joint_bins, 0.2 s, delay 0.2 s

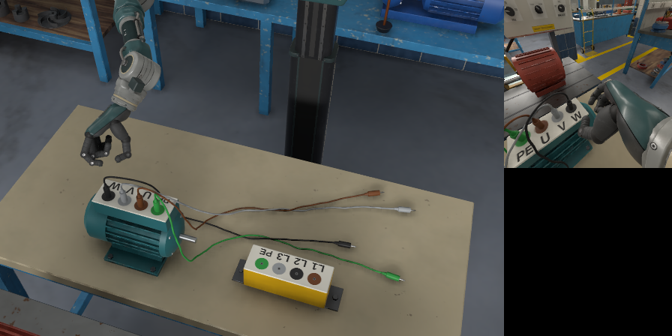R joints 45 59 -52 96 23 -59 113, 662 -327 207, 53 31 -79, 54 -84 4, 14, tips 18 27 107, 18 68 108, 6 43 74, -9 40 66, -21 39 60. Torso joints 844. Base. Camera 1405 207 1163, -64 -18 -75, -27 96 0

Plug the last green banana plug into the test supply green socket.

127 140 125 149 139 126 110 37 128 128 128 128 128 128 128 128 128 128 128 128 128 128 128 128 128 128 128
